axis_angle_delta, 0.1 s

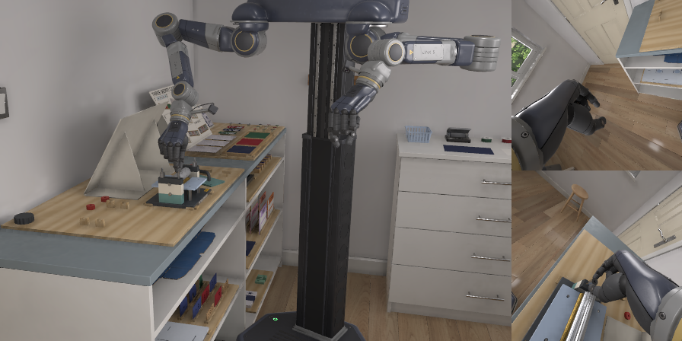R 393 -248 139, 0 0 -100, 92 38 0, 2, tips 15 35 124, 16 60 125, 6 45 63, -10 42 56, -22 42 51. L 387 299 295, 0 0 -100, -94 34 0, 12, tips 15 -28 124, 15 -66 126, 6 -44 74, -10 -40 66, -22 -39 59. Base. Camera 1521 850 569, -78 -56 -27, -58 81 1

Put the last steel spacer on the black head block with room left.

right position: 0.0 0.0 -0.5; gripper: 0.0; thumb: 0.1 1.0 -0.3; index: 0.2 -1.0 -0.3; middle: 0.0 0.0 0.0; ring: 0.0 0.0 0.0; little: 0.0 0.0 0.0
left position: 0.0 0.0 0.0; gripper: 1.2; thumb: 0.0 0.0 0.0; index: 0.0 0.0 0.0; middle: 0.0 0.0 0.0; ring: 0.0 -0.1 -0.1; little: 0.0 0.0 0.0
base: 0.0 0.0 0.0
